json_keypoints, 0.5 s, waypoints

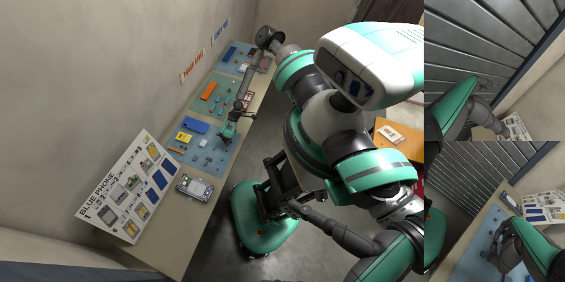R 248 -265 28, 9 5 -99, 55 83 9, 3, tips 18 33 106, 19 58 108, 6 45 65, -10 42 57, -22 41 52. L 333 321 685, 73 -55 -40, -62 -79 -3, 96, tips 15 12 123, 21 -106 124, 4 -106 125, -13 -107 122, -28 -104 102. Base. Camera 431 342 1000, -8 -55 -83, -98 17 -2
{"right": {"points": [237.6, -270.4, 147.8, 242.0, -274.3, 27.4, 254.8, -255.1, 29.5], "thumb": [17.7, 33.4, 106.2], "index": [18.6, 58.4, 107.6], "middle": [6.4, 44.9, 64.6], "ring": [-9.7, 42.0, 57.4], "little": [-21.6, 40.9, 52.2]}, "left": {"points": [245.2, 387.1, 733.6, 297.1, 275.2, 683.2, 368.5, 366.6, 687.2], "thumb": [15.1, 12.0, 123.1], "index": [21.1, -105.6, 124.2], "middle": [4.0, -106.2, 125.3], "ring": [-12.5, -106.9, 121.5], "little": [-28.1, -104.4, 102.2]}, "base": [0.0, 0.0, 0.000]}

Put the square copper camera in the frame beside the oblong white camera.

{"right": {"points": [270.2, -243.2, 158.7, 275.5, -247.3, 38.4, 287.0, -230.0, 40.1], "thumb": [17.5, 35.3, 104.6], "index": [18.5, 54.7, 106.4], "middle": [6.4, 45.0, 64.6], "ring": [-9.9, 41.5, 57.6], "little": [-21.3, 41.0, 52.1]}, "left": {"points": [244.6, 387.1, 734.4, 296.6, 275.1, 684.1, 367.9, 366.5, 688.2]}, "base": [-0.4, 0.0, 0.000]}
